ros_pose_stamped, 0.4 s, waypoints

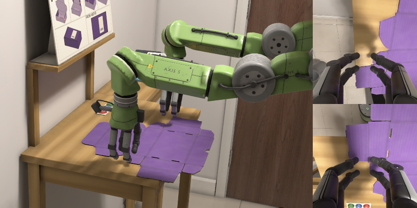R 519 -160 866, 0 0 -100, -2 100 0, 26, tips 18 -21 147, 18 21 147, -18 20 147, -18 -21 147. L 559 193 871, 1 -13 -99, -2 -99 13, 25, tips 18 21 147, 18 -20 146, -18 -22 147, -18 22 147. Base. Camera 188 1383 1498, 22 -90 -36, -96 -26 6
right_pose: {position: {x: 0.5190, y: -0.1598, z: 0.8656}, orientation: {x: -0.010, y: 1.000, z: 0.000, w: 0.001}}
right_gripper: {position: 0.0261}
right_thumb: {thumb_x: 0.0184, thumb_y: -0.0214, thumb_z: 0.1467}
right_index: {index_x: 0.0184, index_y: 0.0207, index_z: 0.1465}
right_middle: {middle_x: -0.0184, middle_y: 0.0197, middle_z: 0.1465}
right_ring: {ring_x: -0.0184, ring_y: -0.0210, ring_z: 0.1466}
left_pose: {position: {x: 0.5589, y: 0.1933, z: 0.8713}, orientation: {x: 0.998, y: -0.010, z: 0.008, w: 0.065}}
left_gripper: {position: 0.0249}
left_thumb: {thumb_x: 0.0184, thumb_y: 0.0209, thumb_z: 0.1466}
left_index: {index_x: 0.0184, index_y: -0.0200, index_z: 0.1463}
left_middle: {middle_x: -0.0184, middle_y: -0.0217, middle_z: 0.1472}
left_ring: {ring_x: -0.0184, ring_y: 0.0221, ring_z: 0.1473}
base: {forward: 0.0000, left: 0.0000, turn_left: 0.000}

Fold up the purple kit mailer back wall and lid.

right_pose: {position: {x: 0.4467, y: -0.1061, z: 0.8751}, orientation: {x: -0.013, y: 1.000, z: 0.002, w: -0.001}}
right_gripper: {position: 0.0295}
right_thumb: {thumb_x: 0.0184, thumb_y: -0.0234, thumb_z: 0.1463}
right_index: {index_x: 0.0184, index_y: 0.0236, index_z: 0.1462}
right_middle: {middle_x: -0.0184, middle_y: 0.0229, middle_z: 0.1465}
right_ring: {ring_x: -0.0184, ring_y: -0.0227, ring_z: 0.1468}
left_pose: {position: {x: 0.5918, y: 0.1948, z: 0.8787}, orientation: {x: 0.977, y: -0.046, z: 0.023, w: 0.209}}
left_gripper: {position: 0.0438}
left_thumb: {thumb_x: 0.0184, thumb_y: 0.0296, thumb_z: 0.1465}
left_index: {index_x: 0.0184, index_y: -0.0300, index_z: 0.1463}
left_middle: {middle_x: -0.0184, middle_y: -0.0298, middle_z: 0.1467}
left_ring: {ring_x: -0.0184, ring_y: 0.0305, ring_z: 0.1470}
base: {forward: 0.0001, left: 0.0001, turn_left: 0.000}
